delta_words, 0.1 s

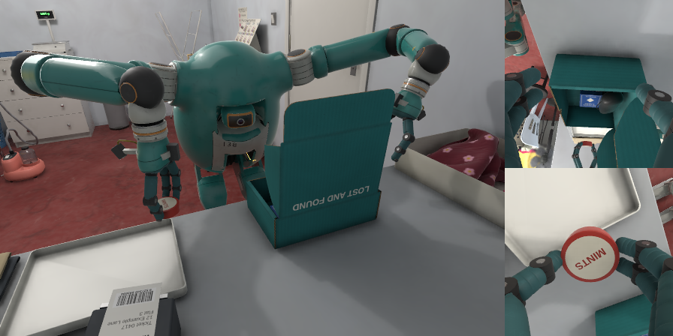R -194 340 519, -1 100 0, 9 0 100, 50, tips 0 -34 145, 12 34 146, -12 34 146. L 317 323 724, -46 87 -17, 35 0 -94, 96, tips 0 58 146, 12 -56 147, -12 -56 147. Base. Camera 1238, -2 46 89, 100 4 0

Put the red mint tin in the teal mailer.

R right 47 down 1 away 43 ccw 9 close 15t500512497i500490498m500490498 L right 0 close 1t500500500i500500500m500500500 B500500500
